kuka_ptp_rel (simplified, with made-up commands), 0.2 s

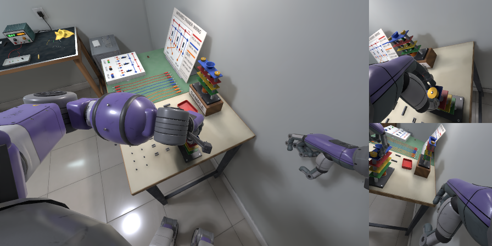R joints 26 93 -39 133 67 -32 28, 327 -247 202, -7 16 -98, 91 42 0, 30, tips 16 16 107, 16 78 108, 6 44 74, -10 40 66. L joints 63 41 -81 136 21 -91 78, 345 57 169, 0 0 -100, -99 16 0, 27, tips 15 -25 124, 24 -68 126, 6 -68 125, -10 -40 66. Torso joints 523. Base. Camera 93 20 605, 56 16 -82, 27 -96 0

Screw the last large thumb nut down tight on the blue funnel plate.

R: GRIP(30.2)
L: PTP_REL {A1 0.04, A2 0.13, A3 0.09, A4 -0.10, A5 0.11, A6 0.20, A7 -0.11}
L: GRIP(27.0)
